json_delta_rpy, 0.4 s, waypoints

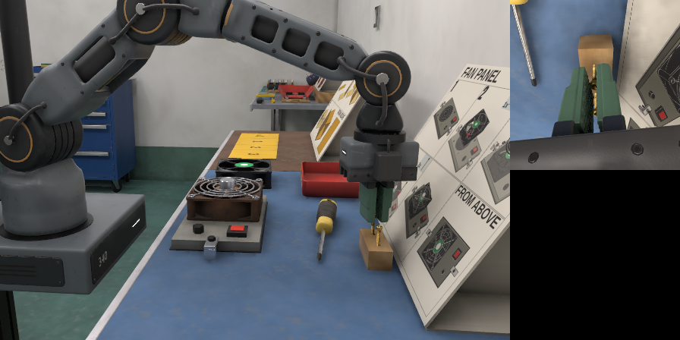R 620 -116 64, 0 0 -100, 98 18 0, 8. Base. Camera 503 -768 288, -8 97 -25, 100 9 1

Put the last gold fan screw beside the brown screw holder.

{"arm": {"position": {"x": 0.0, "y": 0.0, "z": -2.1}, "rotation": {"roll": 0.0, "pitch": 0.1, "yaw": 0.0}, "grip": 0.20}}
